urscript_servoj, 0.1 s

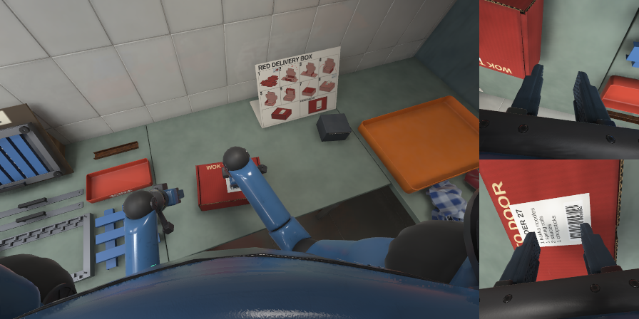R joints -32 4 104 -5 -98 -64, 442 -16 127, 19 1 -98, -98 -8 -19, 52. L joints 3 -24 132 8 -82 4, 377 203 158, 43 -12 -89, -8 98 -17, 40. Torso joints 780. Base. Head -5 61. Camera 96 -4 888, 49 -4 -87, -8 -100 0
servoj([-0.5531, 0.0657, 1.8155, -0.0915, -1.7095, -1.1231]) # right
rq_move(113) # right
servoj([0.0602, -0.4195, 2.2962, 0.1421, -1.4329, 0.0704]) # left
rq_move(146) # left
set_torso([0.780])
set_base([0.000, 0.000, 0.0000])
set_head([-0.0788, 1.0610])

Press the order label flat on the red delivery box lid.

servoj([-0.4996, 0.1783, 1.6022, -0.0164, -1.7534, -1.1590]) # right
servoj([0.0611, -0.4224, 2.2985, 0.1431, -1.4317, 0.0693]) # left
set_base([0.000, 0.000, -0.0004])
